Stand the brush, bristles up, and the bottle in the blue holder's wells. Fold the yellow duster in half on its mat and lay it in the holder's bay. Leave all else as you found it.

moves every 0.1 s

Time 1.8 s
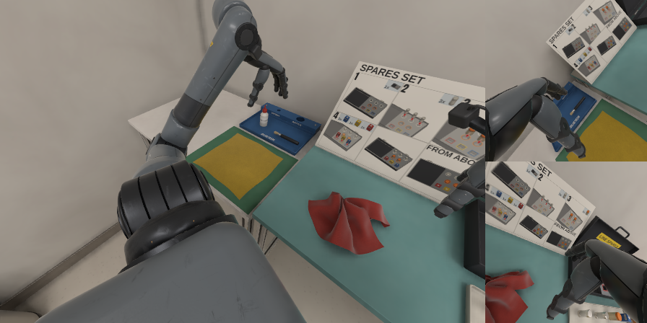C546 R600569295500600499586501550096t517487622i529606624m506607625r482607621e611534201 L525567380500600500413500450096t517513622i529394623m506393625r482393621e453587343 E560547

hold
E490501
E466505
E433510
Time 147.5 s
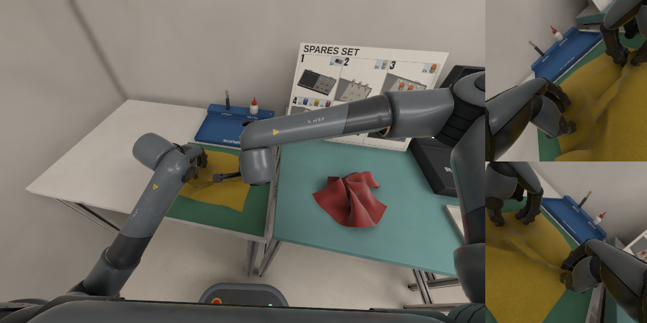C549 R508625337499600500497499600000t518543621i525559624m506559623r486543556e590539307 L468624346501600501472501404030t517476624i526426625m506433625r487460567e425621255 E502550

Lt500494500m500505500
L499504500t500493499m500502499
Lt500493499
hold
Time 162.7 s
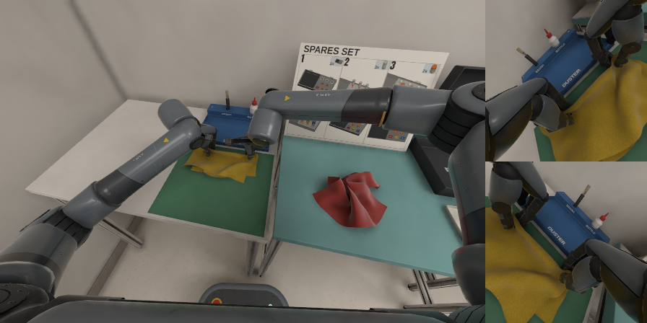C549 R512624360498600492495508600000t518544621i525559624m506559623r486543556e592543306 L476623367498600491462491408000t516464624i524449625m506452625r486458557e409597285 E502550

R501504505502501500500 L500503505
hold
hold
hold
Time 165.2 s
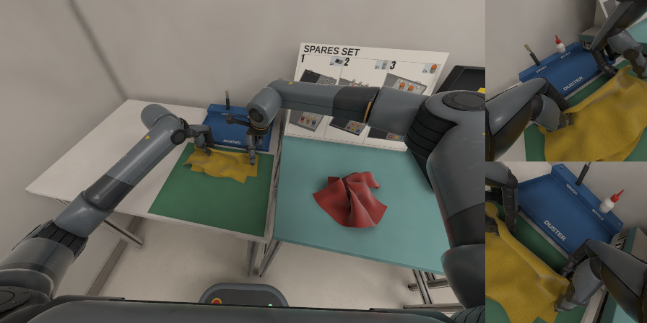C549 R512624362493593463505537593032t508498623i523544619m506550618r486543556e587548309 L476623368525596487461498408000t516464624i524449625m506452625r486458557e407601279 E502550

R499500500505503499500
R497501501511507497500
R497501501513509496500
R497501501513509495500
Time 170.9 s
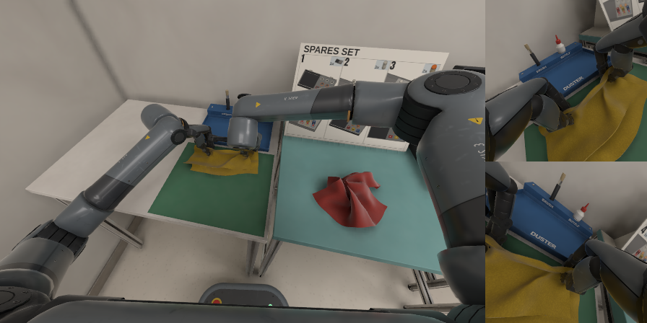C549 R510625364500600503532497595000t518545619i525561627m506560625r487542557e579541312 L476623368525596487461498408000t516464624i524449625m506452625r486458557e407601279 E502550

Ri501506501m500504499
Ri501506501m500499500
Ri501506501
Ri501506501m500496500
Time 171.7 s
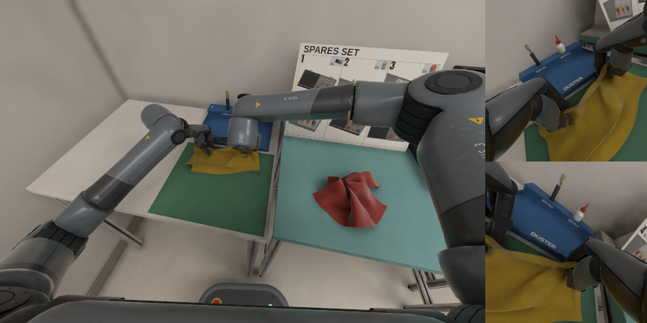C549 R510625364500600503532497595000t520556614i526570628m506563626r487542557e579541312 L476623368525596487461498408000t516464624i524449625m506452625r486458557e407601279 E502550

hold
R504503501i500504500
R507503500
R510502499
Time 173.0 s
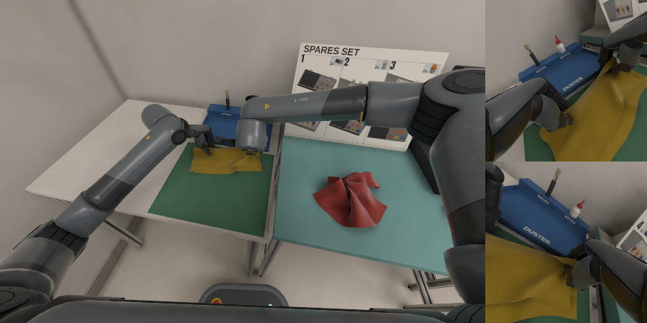C549 R515625363500600503532497595000t522559612i526577627m506560624r487542557e583540310 L476623368526596487461498408000t516464624i524448625m506452625r486458557e407601279 E502550

R500496500i500502500 L499497501501500500500
R498491500i500502499m500499500 L501492503
R498485501501500500500 L502486507502500501500
R499481503501499500500 L504482513502500501500
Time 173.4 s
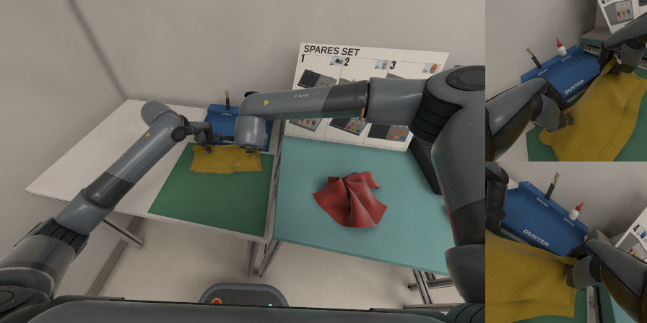C549 R514622363500600503532497595000t521560612i526579626m506562625r487542557e583539310 L477620369525596489461499408000t516464624i524449625m506452625r486458557e408600280 E502550

R501482510501499499500 L506482522503499500500
R503487519501499499500 L507486529504499500500
R505492530502498499500 L508491537504499501500
R507496538 L509496542505499501500
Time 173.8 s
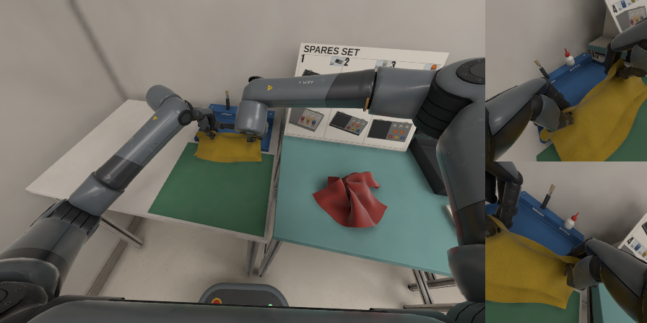C549 R515616371502600505530494595000t521561611i526579626m506561625r487542557e583537310 L479614382524597494462503407000t516464624i524449625m506452625r486458557e413596290 E502550

R509503541502499500500 L509502543505499501500
R509508541502498500500 L509507542505499501500
R508513538503498499500 L508511538506499501500
R506515533503498500500 L507515533506499501500
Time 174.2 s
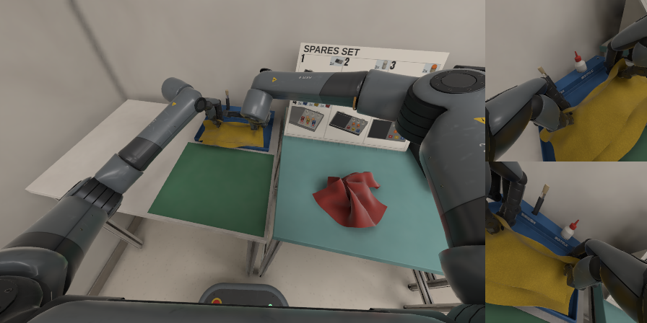C549 R519619389503600508527492596000t521561611i526579626m506561625r487542557e579542311 L483616401523597501463509407000t516464624i524449625m506452625r486458557e424592300 E502550

R505514525502499500500 L505513525505499500500
R504510518502499500500 L504510518504499500500
R502507511 L502507510
R501504506 L501504505
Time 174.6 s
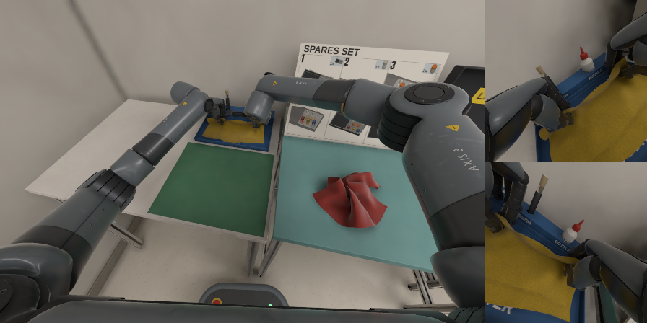C549 R521624398502600509526490596000t521561611i526579626m506561625r487542557e575547313 L485621409522597506464514408000t516464624i524449625m506452625r486458557e430590303 E502550

L500502502
hold
L500500500
hold
Rt496475511i499486499m500504500r500499507 Lt505468485i499518492
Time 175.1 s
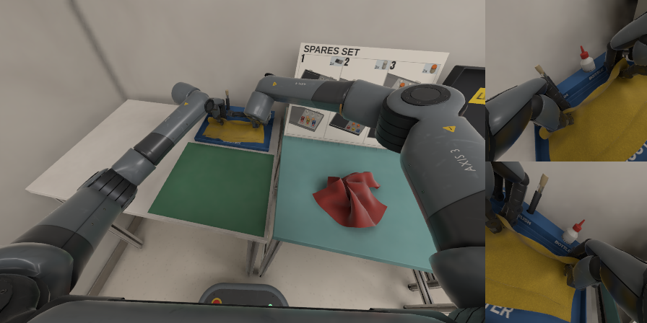C549 R520624398502599510526490596000t521560612i526579626m506561625r487542557e575547313 L485621410522597506464514408000t516464624i524449625m506452625r486458557e430590304 E502550

R501498501t495453512i499492498m500511499 L500498499t503478491i499510496m500506495r500500502
R501497502t496442508i500501499m500519499 L500497499t501497497i501491501m500490499r500502506
R501496503t498464502i501508500m500514500r500500504 L500496499t501511499i502483500m500481500r500502507
R500496504t500480498i501506500m500506500 L500496500t500514500i502482499m500484500r500501506
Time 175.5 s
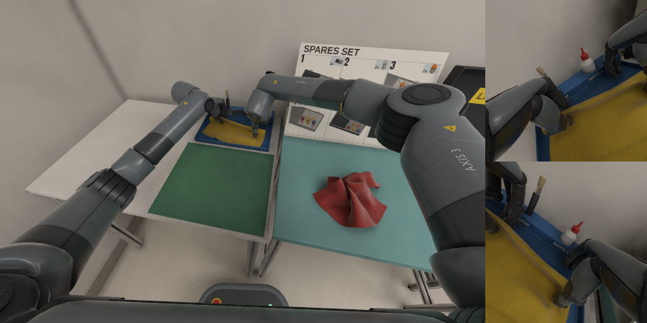C549 R521623399502599510526490596056t516505623i526577625m506579624r487540565e575547313 L485620410522597506464514408013t517468623i525438625m506438624r487460563e430590304 E502550

R500496503t500497499 L500496500t500514501m500486500r500500505
R500494502t500509500m500499500r500500501 L500495500t500506500m500494500
R500487501t500512501 L500489499t500501500i500499500
R500480500t500510501 L500483498
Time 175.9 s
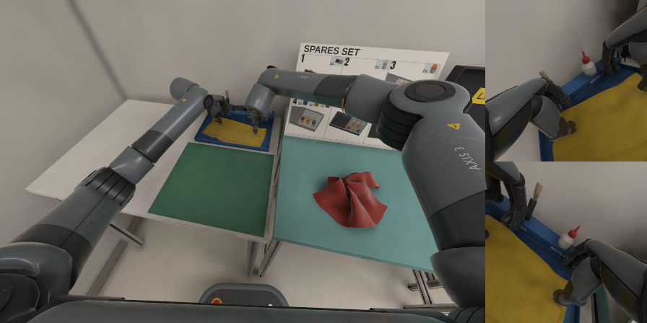C550 R521619400502599510526490596050t516512623i526578625m506578624r487540567e575545313 L485617410522597506464514408031t517477623i526429624m506430624r487459567e429589304 E502550

R500474500 L500477498
R500470498 L499472498
R501469494499498500500 L496470494499500502500
R501470487498497500500 L493471488499501504500
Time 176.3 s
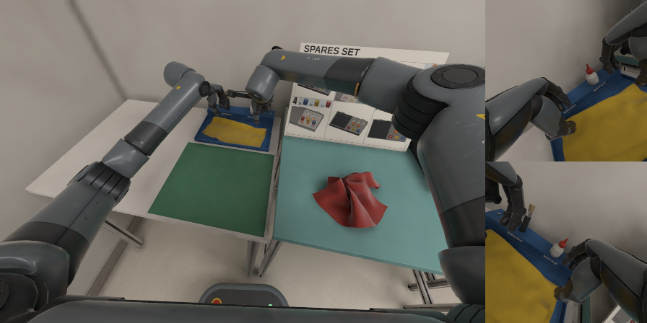C550 R521606398502600509524491597046t517515624i526578625m506578624r487540567e578539311 L484605408520598505464513408030t517476623i526430624m506430624r487459567e428586305 E502550

R501475477497494500500 L488476479499501506500
R502482469497492500500 L482482471498501508500
R503486465496491500500 L479487466497502509500e473497488
R503489463495490500500 L479489465497502509500
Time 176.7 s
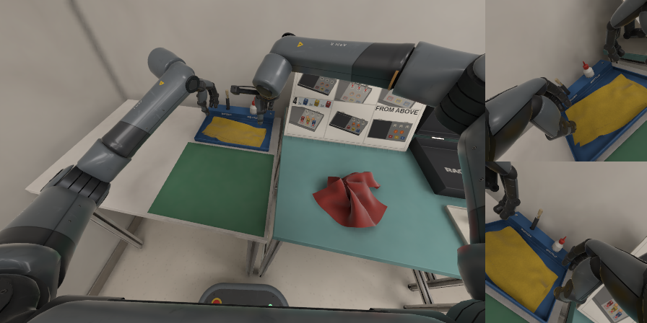C549 R522598385501600505512495599046t517515624i526578625m506578624r487540567e588533307 L475597395509600503461506408030t517476623i526430624m506430624r487459567e418584302 E502550

R502491466495491500500 L481493468497502509500
R502494473496493501500 L484495474497502507500
R501497485 L490498485498501504500
R500500495499498500500
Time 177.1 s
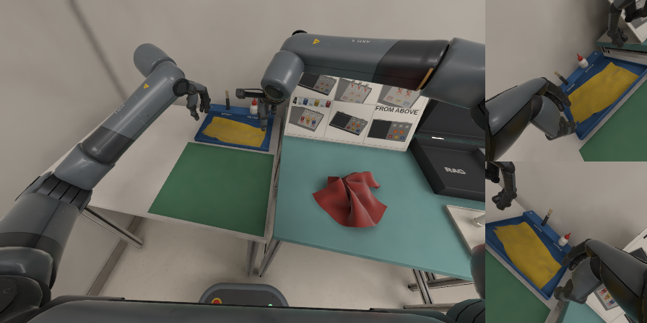C549 R523595375500600501504499600046t517515624i526578625m506578624r487540567e596530302 L470595386500600501459501409030t517476623i526430624m506430624r487459567e411584297 E502550

hold
R500501501499500500500
hold
hold
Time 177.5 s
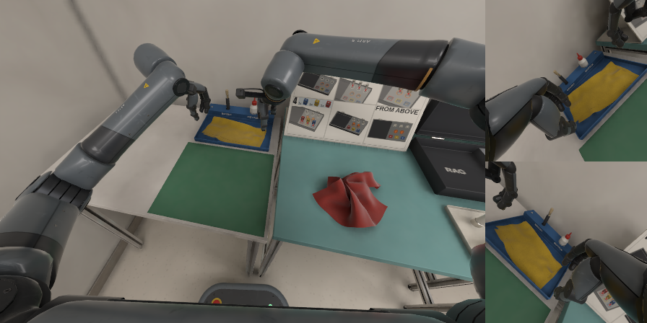C549 R523596375500600500503500600046t517515624i526578625m506578624r487540567e596531302 L470595386500600500459500409030t517476623i526430624m506430624r487459567e411584297 E502550

hold
hold
hold
hold
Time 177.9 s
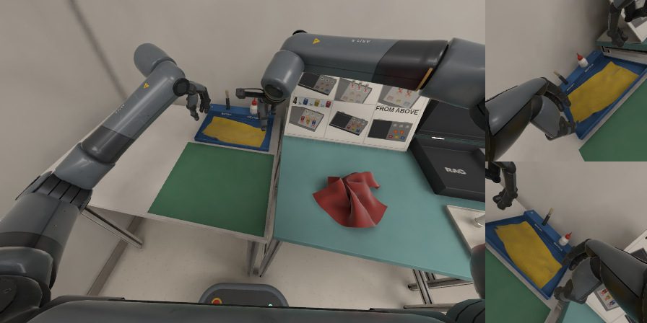C549 R523596375500600500503500600046t517515624i526578625m506578624r487540567e596531302 L470595386500600500459500409030t517476623i526430624m506430624r487459567e411584297 E502550

hold
hold
hold
hold
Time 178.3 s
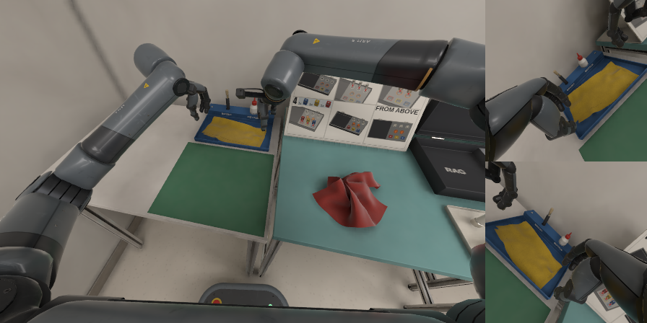C549 R523596375500600500503500600046t517515624i526578625m506578624r487540567e596531302 L470595386500600500459500409030t517476623i526430624m506430624r487459567e411584297 E502550

done
